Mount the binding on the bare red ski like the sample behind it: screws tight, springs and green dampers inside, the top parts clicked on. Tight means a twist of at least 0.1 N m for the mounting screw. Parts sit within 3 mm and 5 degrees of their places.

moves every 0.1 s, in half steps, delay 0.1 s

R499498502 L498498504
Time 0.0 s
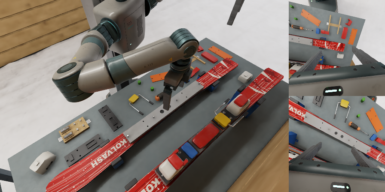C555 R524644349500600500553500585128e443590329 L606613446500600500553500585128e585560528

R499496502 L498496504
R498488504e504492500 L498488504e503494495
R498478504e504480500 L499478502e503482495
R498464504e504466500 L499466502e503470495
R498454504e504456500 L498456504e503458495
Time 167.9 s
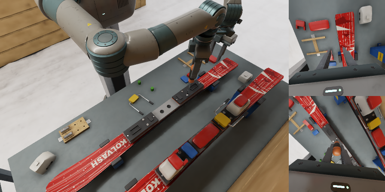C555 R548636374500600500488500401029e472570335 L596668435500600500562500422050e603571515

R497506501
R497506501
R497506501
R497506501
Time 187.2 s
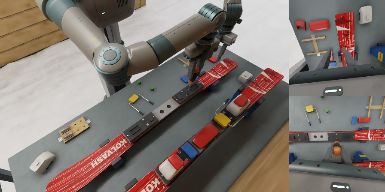C555 R548639374500600500592500538029e472583337 L595668435500600500562500422050e603570514

R496508500500604500500
R496508500500560500500
hold
hold
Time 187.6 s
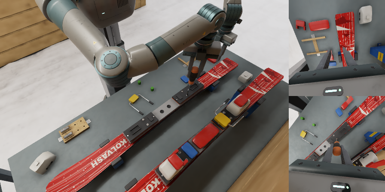C555 R548639374500600500597500475029e472586338 L595668435500600500562500422050e603570514

hold
hold
R496498500500486500500e502482496
R496490500500468500500e504464493
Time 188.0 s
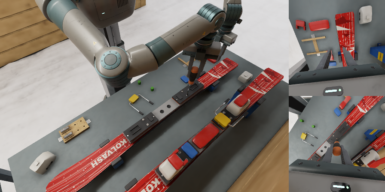C555 R548639374500600500596500473029e472586338 L595668435500600500562500422050e603570514

R497488501500428500500e501454489
R497488501500392500500
R497492501500366500500
R497494501500356500500
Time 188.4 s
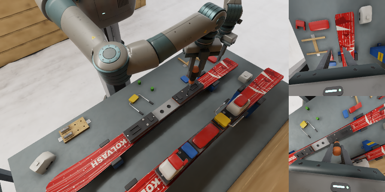C555 R548638374500600500597500524029e472580336 L596668435500600500562500422050e603570515

R497496501500352500500
R497496501500350500500e503480499
R497498501500350500500
R496498503500350500500
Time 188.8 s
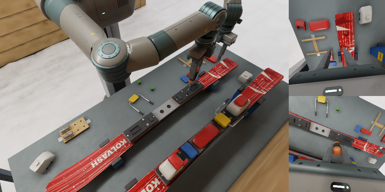C555 R549637374500600500546500589029e472576336 L596668435500600500562500422050e603570515

R496498503500350500500
R496496503501350498500e503482499
R495496502501350498500
R496498500500350500500
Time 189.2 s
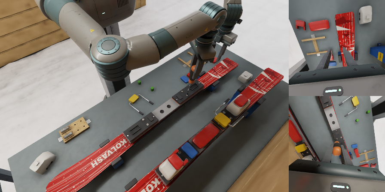C555 R548637374500600500463500593029e472574335 L596668435500600500562500422050e603570515

R495498502500350500500
R497498501500350500500
R496498500501350498500e501486498
R496498500501350498500
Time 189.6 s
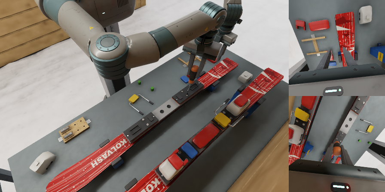C555 R548637374499600500409499543029e472573335 L596668435500600500562500422050e603570515

R496498500499350497500
R495496502500350500500
R496498500500350500500
R496498500500350500500e502488501
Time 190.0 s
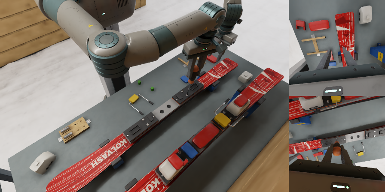C555 R548637374500600500413500450029e472570335 L596668435500600500562500422050e603571515

R496498498501350498500
R496498498501360498500
R496506500501412498500
R496516500500476500500
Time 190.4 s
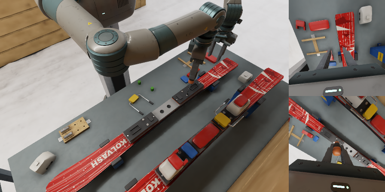C555 R548638374500600500473500404029e472569335 L596668435500600500562500422050e603571515

R496516503500550500500
R497508501500602500500
R497508501500634500500e504510504
R497508501500646500500e503510504
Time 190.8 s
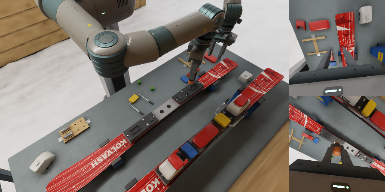C555 R548639374500600500445500417029e472571335 L595668435500600500562500422050e603570515

R497508501500650500500
R497508501500652500500
R497508501500652500500
R498508499500652500500
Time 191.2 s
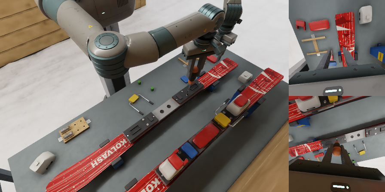C555 R548639374500600500401500486029e472572335 L595668435500600500562500422050e603570514

R498508499500652500500
R498508499500652500500e505520507
R498508499500652500500e505518507
R498508499500652500500e503514504
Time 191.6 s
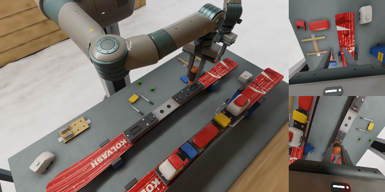C555 R548639374500600500424500566029e472575335 L595668435500600500562500422050e603570514

R496508498500652500500
R496508498500652500500
R496508498500652500500
R496508498500652500500
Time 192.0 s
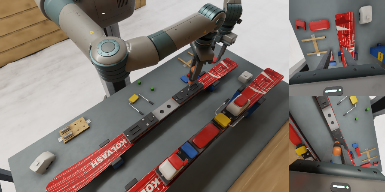C555 R548639374500600500510500599029e472577336 L596668435500600500562500422050e603571515

R496508498500652500500
R496508498500652500500e501524507
R496508498500654500500e501524507
R494508499500654500500e499526506
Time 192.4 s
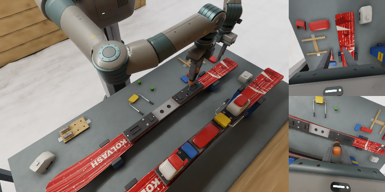C555 R548639374500600500582500557029e472581337 L595668435500600500562500422050e603570514

R494508499500652500500e501528507
R494508499500644500500e497528505
R496508500500604500500
R496508500500560500500
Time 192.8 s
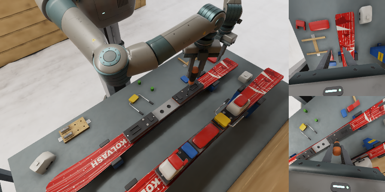C555 R548639374500600500598500482029e472584337 L595668435500600500562500422050e603570514

hold
hold
hold
hold
